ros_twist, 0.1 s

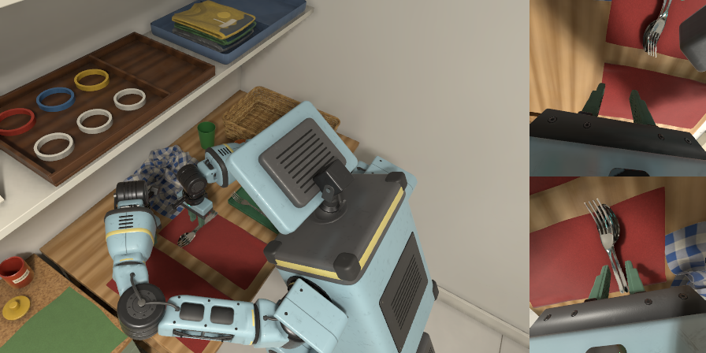R 539 77 849, -1 0 -100, 100 -1 -1, 27. L 588 244 908, 0 -1 -100, -100 -1 0, 44. Base. Camera 11 573 1867, 33 -58 -74, -83 -56 7

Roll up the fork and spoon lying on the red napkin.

right_twist: {linear: {x: 0.084, y: -0.081, z: 0.035}, angular: {x: 0.00, y: 0.00, z: 0.00}}
right_gripper: {position: 0.032}
left_twist: {linear: {x: 0.062, y: -0.113, z: -0.069}, angular: {x: 0.00, y: 0.00, z: 0.00}}
left_gripper: {position: 0.044}
cmd_vel: {linear: {x: 0.000, y: 0.000}, angular: {z: 0.00}}
